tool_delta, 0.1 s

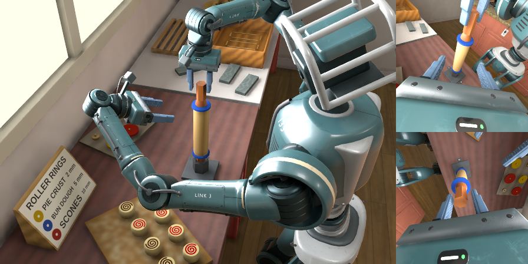R 6 720 1055, 0 100 0, -97 0 26, 43. L -100 771 1005, 81 43 41, 46 -1 -89, 75. Base. Camera 1917, 0 65 76, 100 0 0

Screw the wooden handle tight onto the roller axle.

R500500500500500444500 L500500500 B500500500
